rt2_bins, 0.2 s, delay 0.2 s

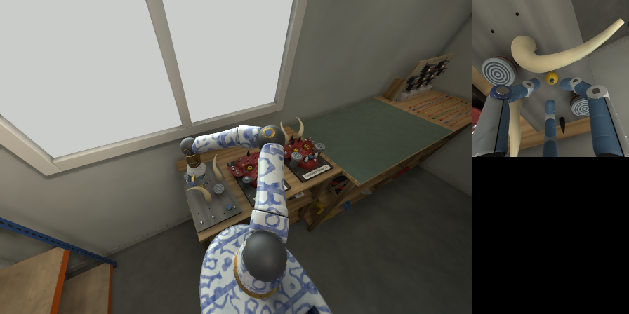R 517 42 927, 0 -1 -100, 86 50 0, 39, tips 0 -28 147, 24 14 147, -24 14 147. Base. Camera 10 112 1613, 60 -34 -72, -49 -87 0

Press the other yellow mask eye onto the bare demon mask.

0 128 128 125 128 128 128 185 128 128 128 128 128 128 128 128 128 128 128 128
